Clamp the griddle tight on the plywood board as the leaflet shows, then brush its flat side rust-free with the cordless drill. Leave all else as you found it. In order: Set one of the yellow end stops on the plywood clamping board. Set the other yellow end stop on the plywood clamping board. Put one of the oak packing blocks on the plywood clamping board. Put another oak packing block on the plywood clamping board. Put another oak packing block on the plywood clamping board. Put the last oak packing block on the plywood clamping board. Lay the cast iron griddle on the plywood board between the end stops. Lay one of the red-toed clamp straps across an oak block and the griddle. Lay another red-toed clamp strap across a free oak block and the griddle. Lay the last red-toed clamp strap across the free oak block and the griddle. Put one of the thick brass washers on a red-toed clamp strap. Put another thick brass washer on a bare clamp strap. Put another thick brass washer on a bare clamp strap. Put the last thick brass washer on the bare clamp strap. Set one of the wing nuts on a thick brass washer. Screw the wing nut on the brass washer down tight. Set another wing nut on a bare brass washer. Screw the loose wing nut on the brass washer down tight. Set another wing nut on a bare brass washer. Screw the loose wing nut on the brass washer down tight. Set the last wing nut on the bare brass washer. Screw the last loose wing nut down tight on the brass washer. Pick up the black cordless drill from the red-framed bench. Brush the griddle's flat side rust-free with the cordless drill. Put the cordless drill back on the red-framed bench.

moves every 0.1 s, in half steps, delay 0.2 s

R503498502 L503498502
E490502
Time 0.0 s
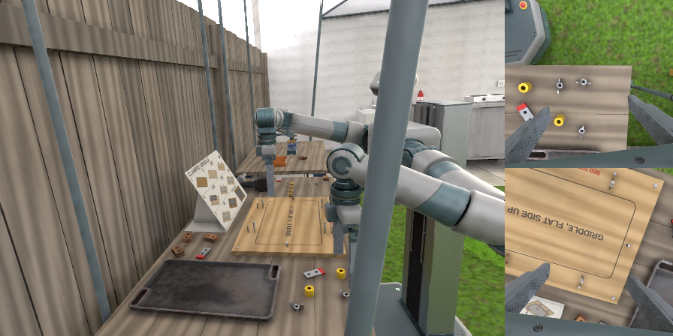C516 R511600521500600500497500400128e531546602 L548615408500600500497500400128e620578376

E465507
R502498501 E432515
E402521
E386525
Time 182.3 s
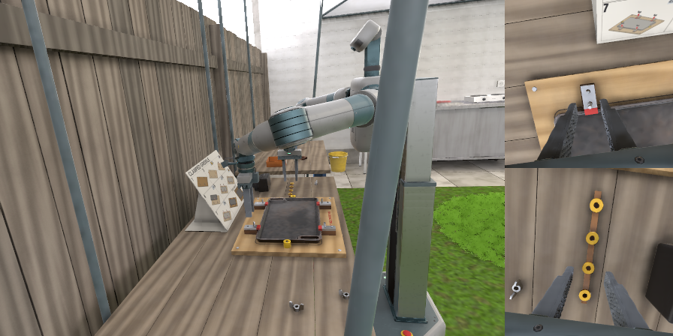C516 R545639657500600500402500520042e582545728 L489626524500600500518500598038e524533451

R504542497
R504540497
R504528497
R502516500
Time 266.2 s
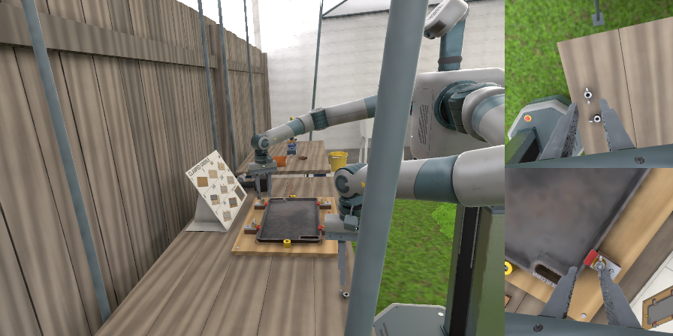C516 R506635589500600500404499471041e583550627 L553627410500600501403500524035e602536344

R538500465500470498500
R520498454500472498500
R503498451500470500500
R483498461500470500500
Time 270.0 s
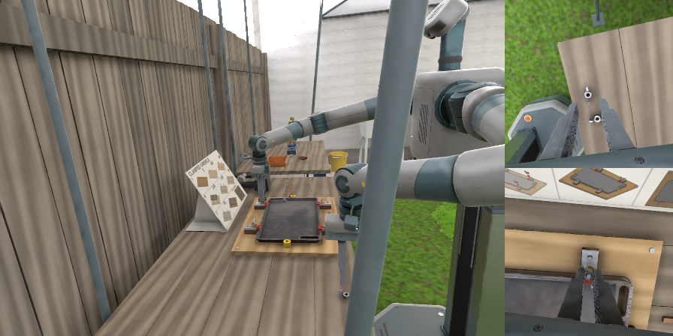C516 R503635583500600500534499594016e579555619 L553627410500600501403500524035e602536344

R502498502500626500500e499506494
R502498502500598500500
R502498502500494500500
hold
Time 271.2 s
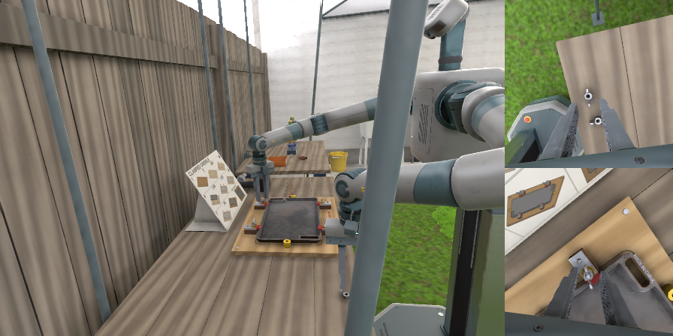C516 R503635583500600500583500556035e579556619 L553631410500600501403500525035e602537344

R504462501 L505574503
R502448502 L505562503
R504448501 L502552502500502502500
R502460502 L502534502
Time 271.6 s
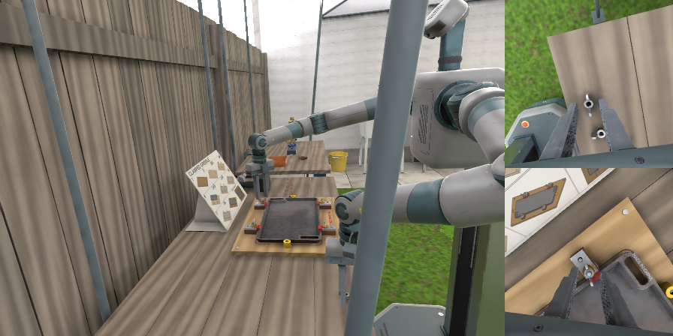C516 R502632583500600500583500556035e579555620 L553644411500600500404500527035e598542346

hold
R502490502 L502506502500500500500
L502500502500500500475
hold
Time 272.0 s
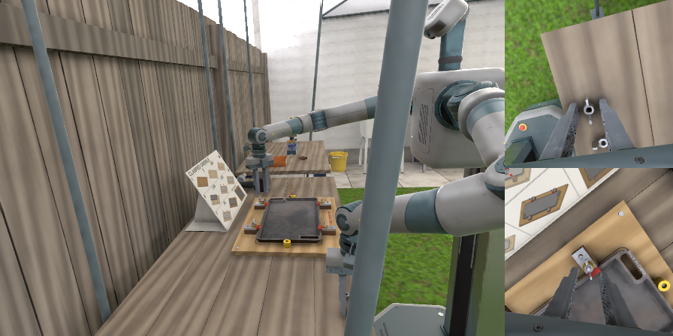C516 R503626583500600500583499556035e579552621 L554650411500600500404500527035e597545348

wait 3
L502496502500500500493
hold
hold
L502498502
hold
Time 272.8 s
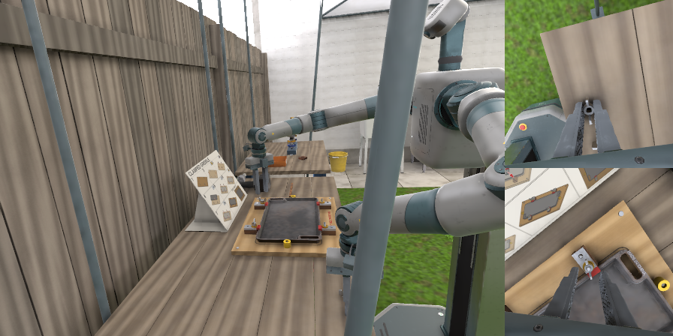C516 R503626583500600500583499556035e578552621 L554650411500600501404500527016e597545348

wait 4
L502496502
hold
hold
L502472502
L502446502
L503416504
L504398511
L505394536500498500500
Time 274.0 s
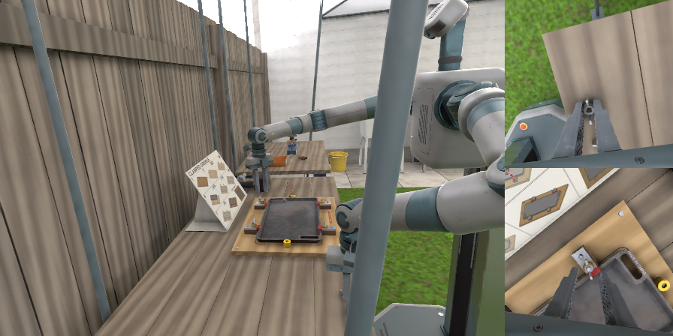C516 R502626582501600500583499556035e578552621 L554646411500600501404500527016e599542346

L506402566500494500500e462486517
L507430604498492500500
L508458633498490498500
L509482651500488498500
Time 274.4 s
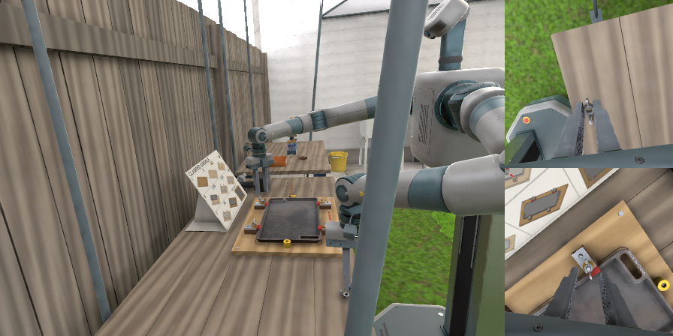C516 R503626583500600500583499556035e578552621 L554632415499600501403499526016e598539346

L511492659500488500500
L512496663500488500500
L512496665500488500500
L512498665502488500500e377546640
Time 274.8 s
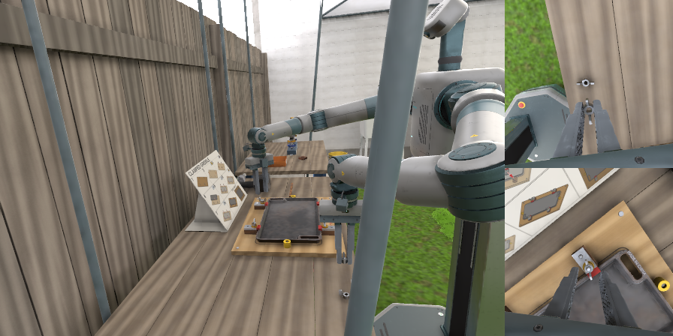C516 R502626583501600500583499556035e578552621 L555627437500600500402500520016e580545357

L512498665502488500500e387540647
L512498665502488500500
L512498663500488500500
L512496665500488502500
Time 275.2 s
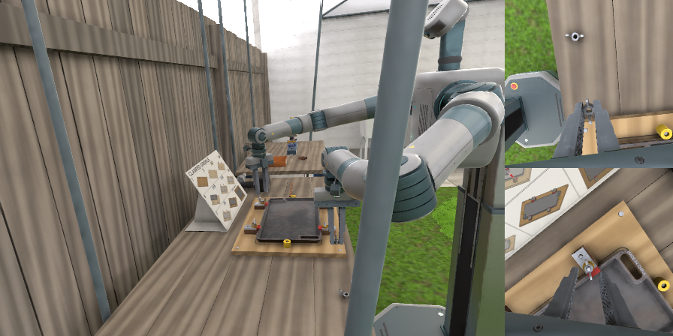C516 R502626583500600500583499556035e578551621 L556627463500600500401500514016e560552378

L512496663500486502500
L511498661502486502500
L510502653502488500500
L508516621502492500500
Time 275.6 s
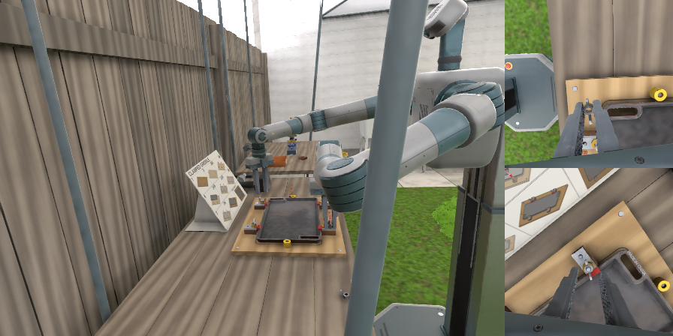C516 R502626583500600500583499556035e579552621 L558627489500600500400500507016e547558405

L507530582502494500500
L506530544
L503518518502498502500
hold
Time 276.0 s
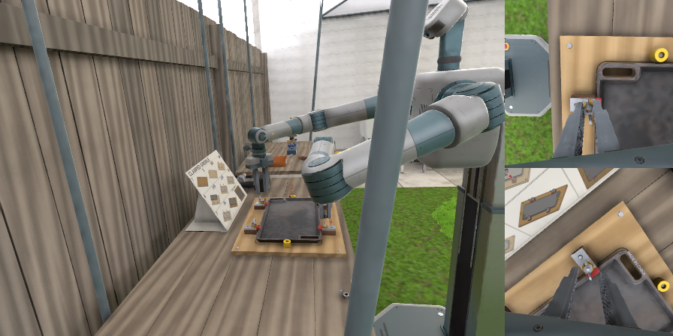C516 R503626583500600500583500556035e579551621 L559630510501600500400501501016e542564428

hold
hold
hold
hold
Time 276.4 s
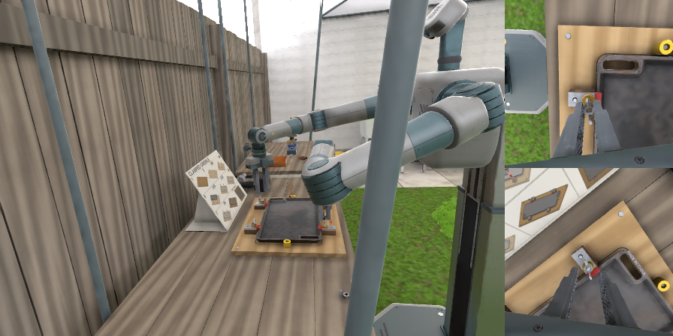C516 R503626583500600500583500556035e579551621 L559631512500600501400500500016e543565428

hold
L501498496
hold
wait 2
L502498500498500500500
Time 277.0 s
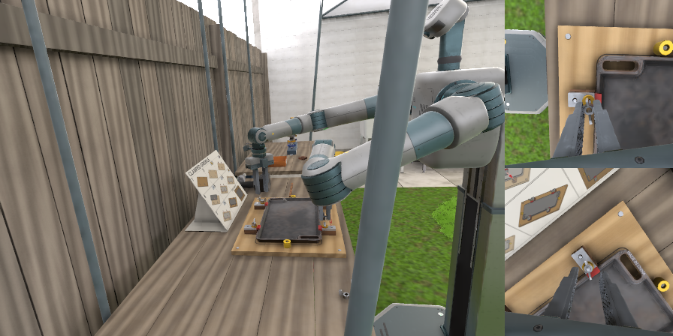C516 R503626583500600500583500556035e579551621 L559631512500600501400500500016e543565428

hold
hold
L502502500
L502506498
L502508498502500500500
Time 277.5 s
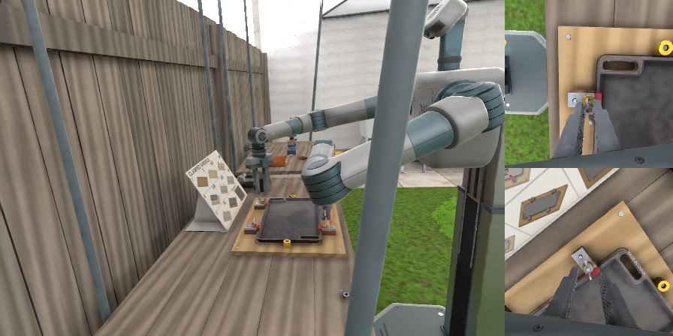C516 R503626583500600500583500556035e579552621 L559631512500600500400500500016e542564429

L502510498
L502512498
L504512499
L504512499
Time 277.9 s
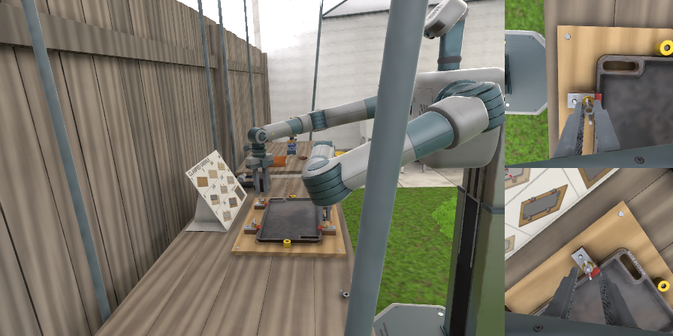C516 R503626583500600500583500556035e579551621 L559632511500600500400500500016e543565428

L502512500
L502512500
L502512500
L502510500
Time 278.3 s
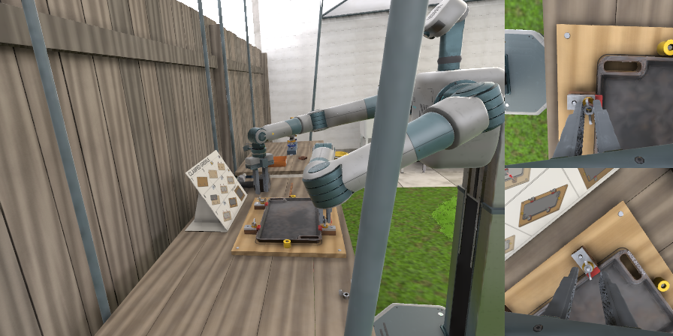C516 R503626583500600500583500556035e579551621 L559635511500600500400500500016e543567428

L502510498
L502510500
hold
L502498500
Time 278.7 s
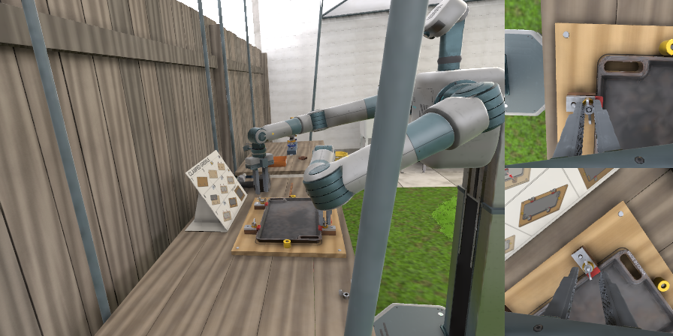C516 R503626583500600500583500556035e579551621 L559637511500600500400500500016e544568428

hold
hold
hold
hold
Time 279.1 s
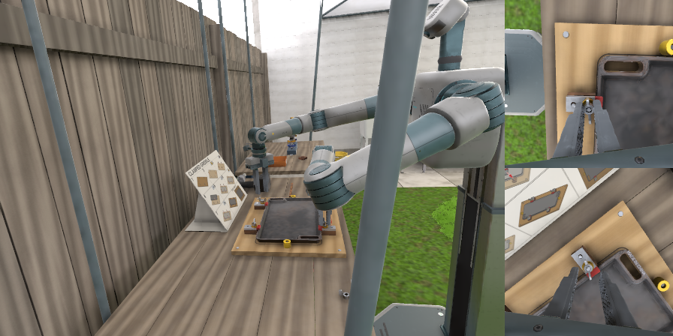C516 R503626583500600500583500556035e579552621 L559637511500600500400500500016e544568428

hold
L502498500500546500500
L502498498498592500500
L502498498498628500500
L502498498498634500524
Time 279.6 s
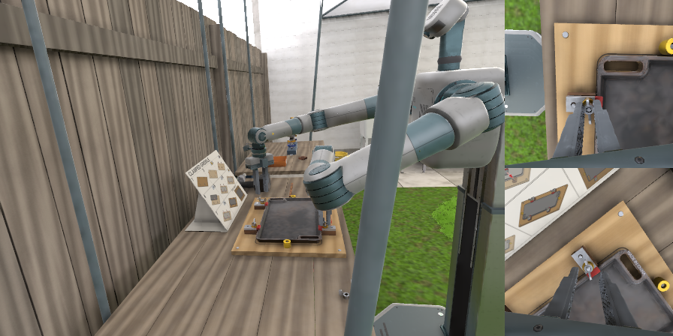C516 R503626583500600500583500556035e579552621 L559637511500600500400500505016e544567428

L502498498500602500500
L502498500500560500500
hold
L504496499
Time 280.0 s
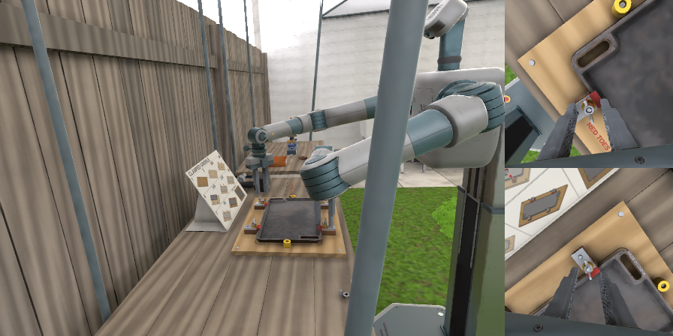C516 R503626583500600500583500556035e579551621 L559637511500600500424500565040e541561429

L507488495
L513480492
L527482501500490500500
L543488510500482500500
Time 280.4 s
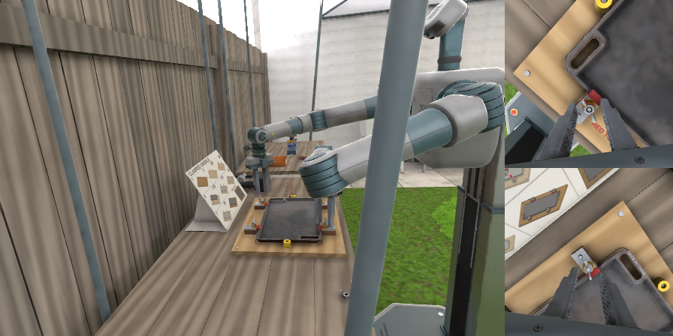C516 R503626583500600500583500556035e579551621 L559636511500600500432500573040e541560429

L552496509500474500500
L551498499500472500500
L541500480500472500500
L528500464500472500500
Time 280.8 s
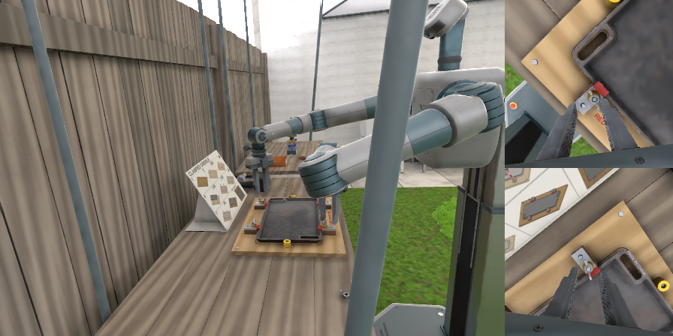C516 R503626583500600500583500556035e579551621 L564634512500600500427500568040e541561431

L509500452500470500500
L491500449500470500500
L474498456500470500500
L462498468498470500500
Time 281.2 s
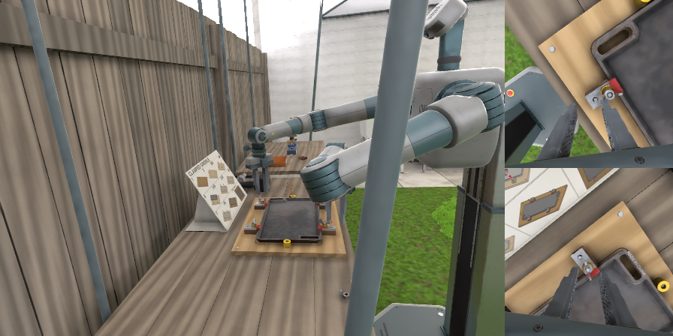C516 R503626583500600500583500556035e579551621 L569634508499600501416499554040e543564426

L458498493500470500500
L462498517500470500500
L472500538500470500500e494500534
L485500554500470500500
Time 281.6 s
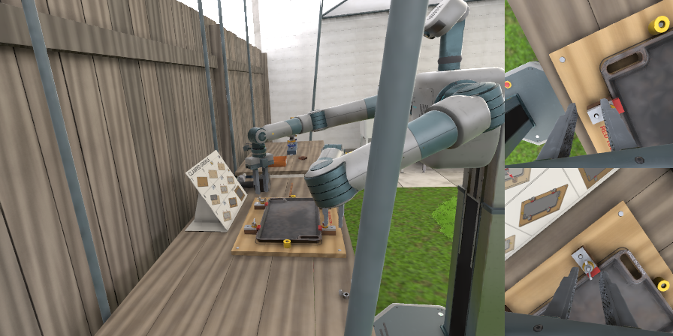C516 R503626583500600500583500556035e579552621 L564634503500600500409500542040e543563421

L503498562500470502500
L519498562500470502500
L536498550500472502500
L545498532500472500500
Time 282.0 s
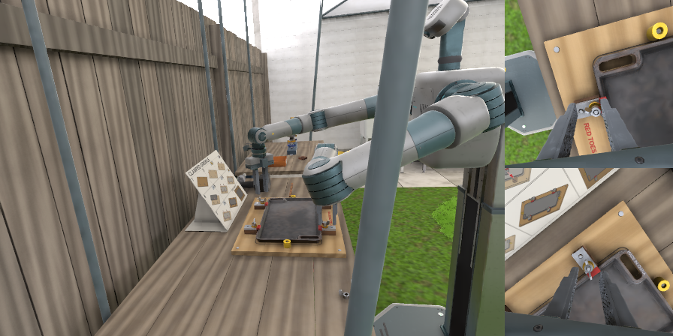C516 R502626583500600500583499556035e579551621 L561634510500600500404500526040e543564427

L546500508502472500500
L544500484502472500500
L532500464502472500500
L517500450500470500500
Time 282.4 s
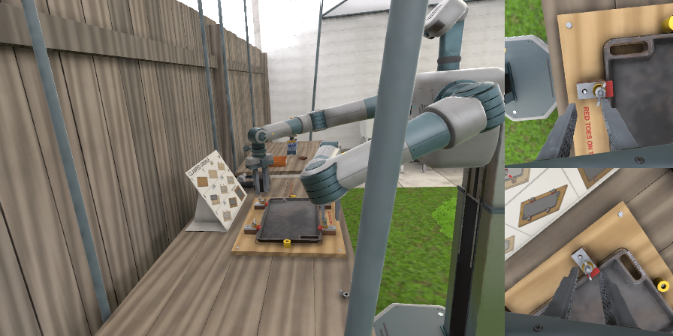C516 R503626583500600500583500556035e579551621 L566634516500600500401500511040e543567435

L498500447500470500500
L483500454500470500500
L468498471500470500500
L460498491500470500500
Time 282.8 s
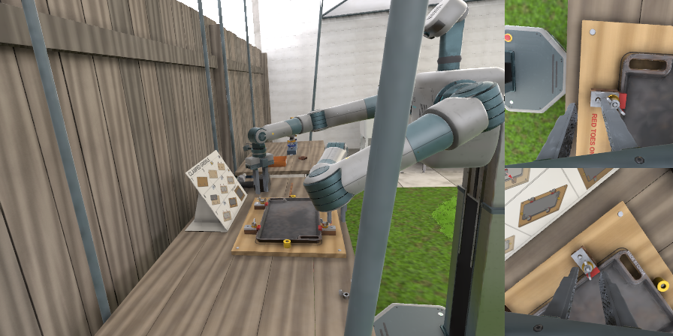C516 R503626583500600500583500556035e579551621 L570635510500600500400500495040e545570430

L458500516498470500500
L458500536498470500500
L469498552500472500500
L483498562500472500500
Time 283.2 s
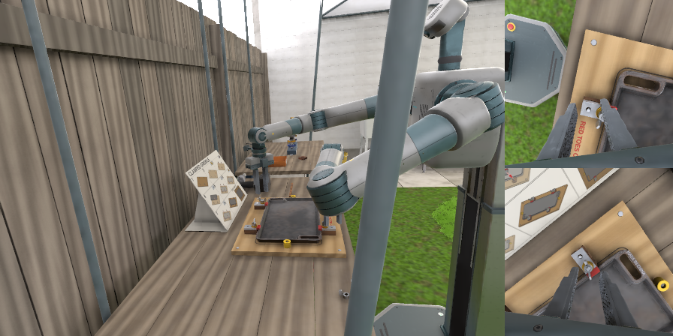C516 R503626583500600500583500556035e579551621 L565635508500600500402500479039e545570425

L503498560500472502500
L522498551500472502500
L536498530502470502500
L544500508502470500500
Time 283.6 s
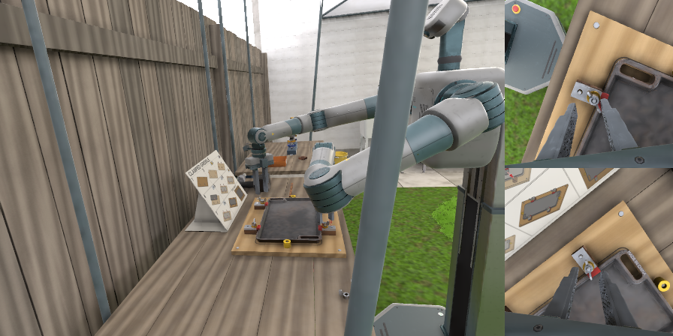C516 R502626583501600500583499556035e579551621 L561635516500600499407500463040e545571433

L546500485502470500500
L543500466500472500500
L526500455500472500500
L511500449500472500500
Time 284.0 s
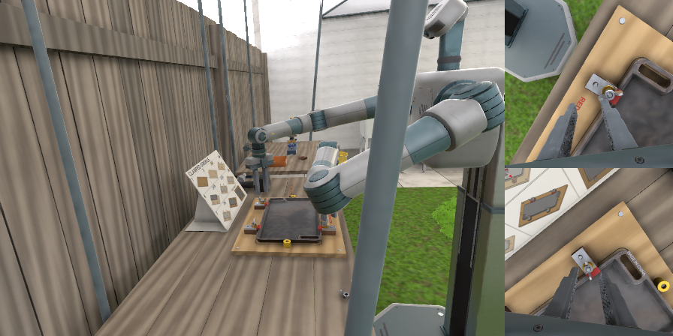C516 R503626583500600500583500556035e579551621 L566635519500600500414500449040e546575438

L488498457500470500500
L470500471500470500500
L455500490500470500500e498490480
L446500506500470500500
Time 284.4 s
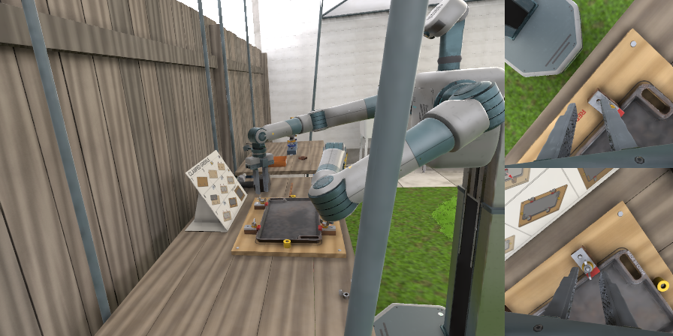C516 R503626583500600500583500556035e579551621 L568635513499600500423500436039e548577431

L444498529500470500500
L451498546500472500500
L469498552500472502500
L491498552500472502500
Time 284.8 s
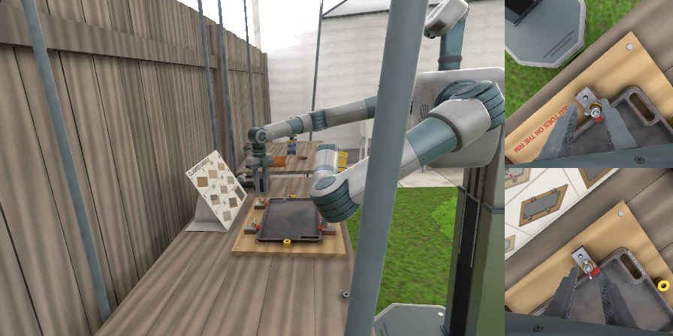C516 R503626583500600500583500556035e579551621 L560635513500600500436500423040e547576431

L516498542500470502500
L534498530502470502500e498502533
L547498512502472500500e495494517
L552498493502472500500e498496500
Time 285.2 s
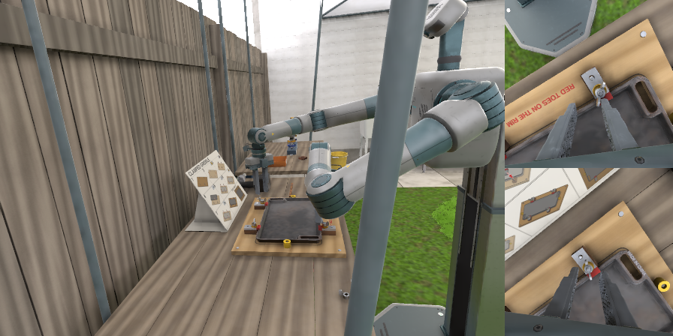C516 R502626583501600500583499556035e579551621 L558635520500600499447499415040e547577437

L548498475500470500500e503504483
L536498463500470500500
L512500457500470500500
L490500457500470498500
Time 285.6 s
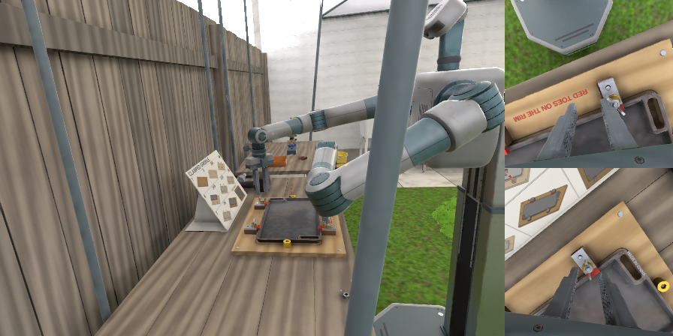C516 R503626583500600500583500556035e579551621 L565635521499600500461500408040e547577438

L467500465500470498500
L453500474500472498500
L451498487500480500500
L461498497500488502489
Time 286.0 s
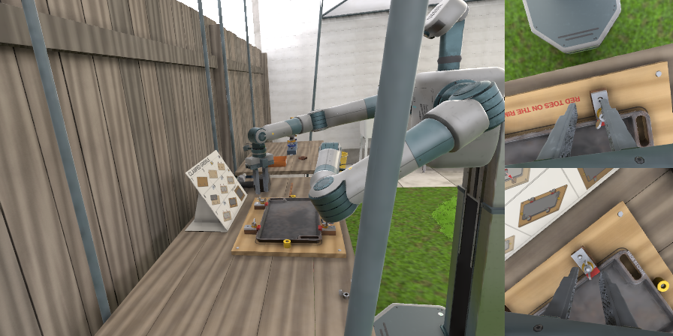C516 R503626583500600500583500556035e579551621 L564635514500600500479500402039e548578431

L479498494
L497498486
L507498484
hold
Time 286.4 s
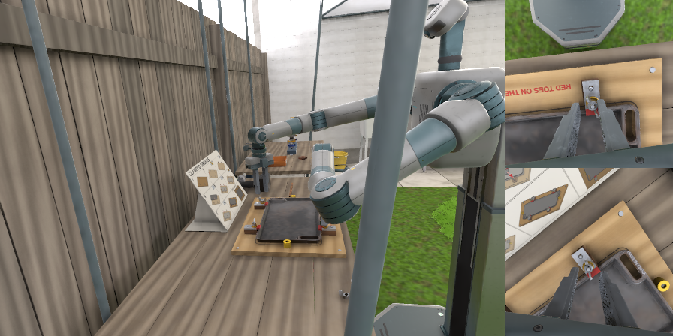C516 R502626583500600500583500556035e579551621 L558635513500600500486500401028e548577429

hold
L502498498500500500484
hold
L502498500
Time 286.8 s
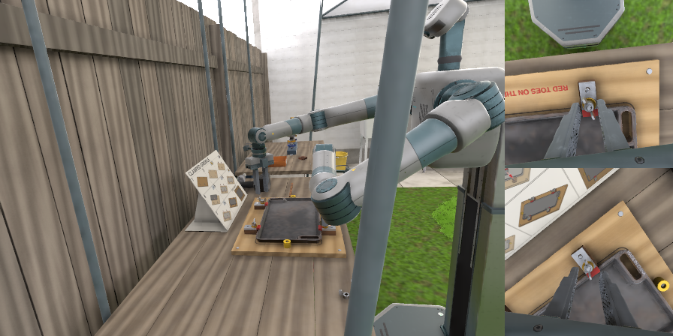C516 R503626583500600500583500556035e579551621 L559635511499600500486500401028e548578428

hold
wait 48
L502498498500516500500
L502498498500536500500
L502498498498574500497
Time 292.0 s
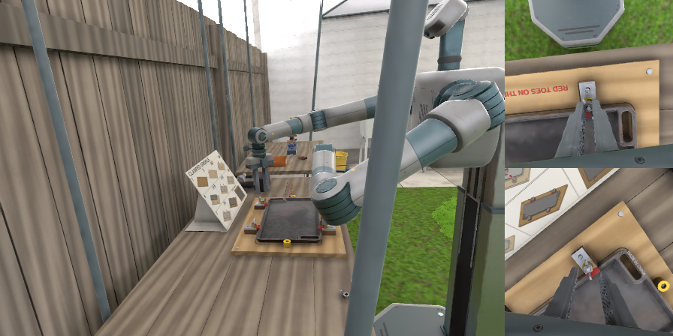C516 R503626583500600500583500556035e579551621 L559635511500600500486500401013e548578428

L502498498498608500509
L502498498498630500500
L502498500500642500500
L502498498500646500500e476444502
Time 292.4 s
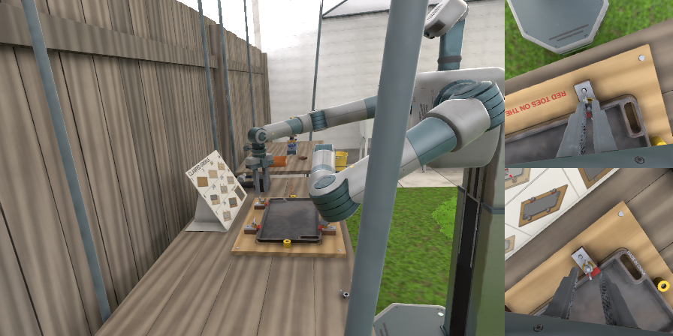C516 R503626583500600500583500556035e579551621 L559635511500600500448500415012e546573428

L502498500500648500500
L502498500500648500500
L502498500498648500500
L502498500500648500500
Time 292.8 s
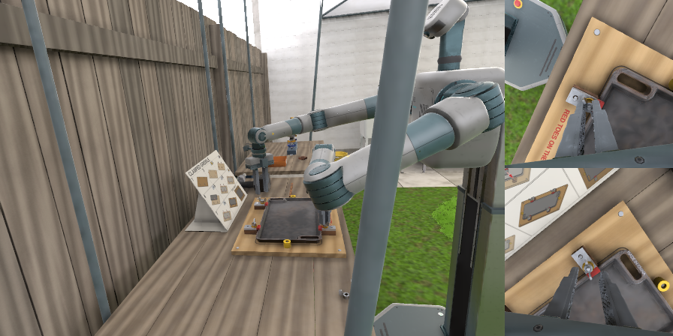C516 R503626583500600500583500556035e579552621 L559635511500600500405500468012e543567428

L502498500500650500500
L502498500500650500500
L502498500500650500500
L502498500500650500500e486450511
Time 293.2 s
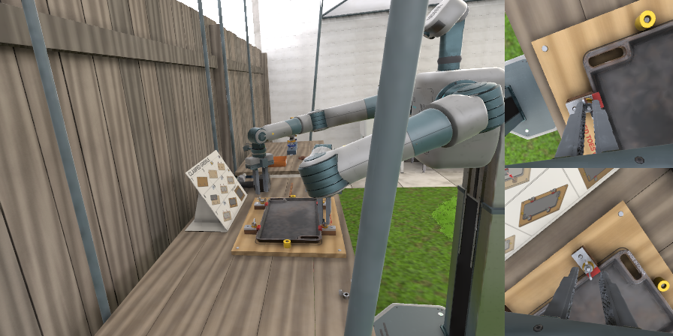C516 R503626583500600500583500556035e579552621 L559635511500600500411500546013e541559429

L502498500500650500500
L502498500500650500500
L502498498500646500500
L502498498500622500500
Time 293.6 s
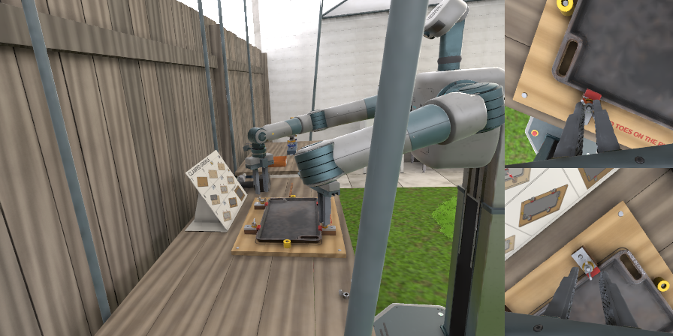C516 R503626583500600500583500556035e579551621 L559635511500600500471500596016e539552431

L502498498500594500500
L502498500500494500491
hold
hold
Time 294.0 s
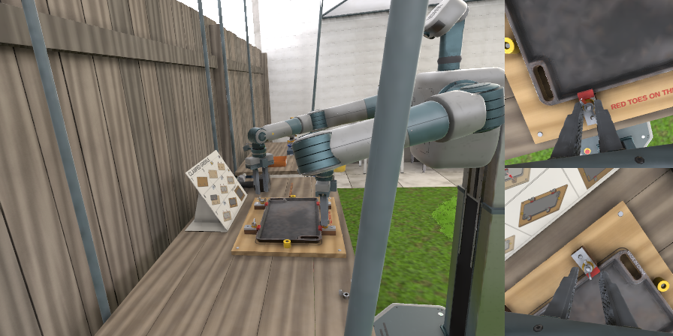C516 R503626583500600500583500556035e579552621 L559635511500600500536500593020e537547433

hold
hold
R519490527 L502498498500502500521
R537480556
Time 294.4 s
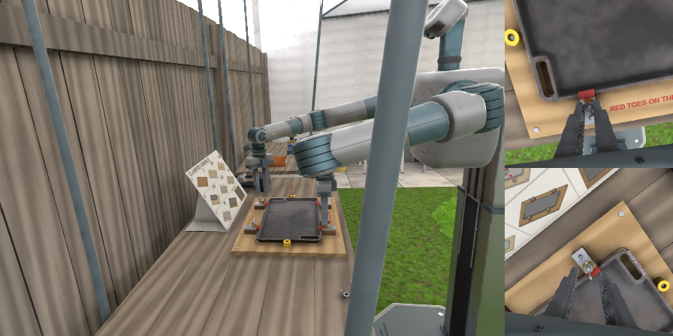C516 R503626583500600500583500556035e579551621 L559635511500600500522500597014e538548432

R558468593
R573460619 L502494500
R582456633 L501474494500494500500
R584454637 L501454482500484500518
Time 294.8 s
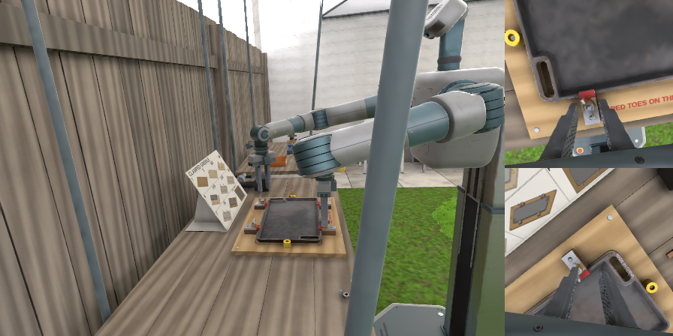C516 R508623592500600500583500556035e587549632 L559635511501600500523500597035e538548432

R577458622 L499450449500454500500
R565464600 L497460417500424500500
R542476563 L495476393500400500500
L494488381500390500500
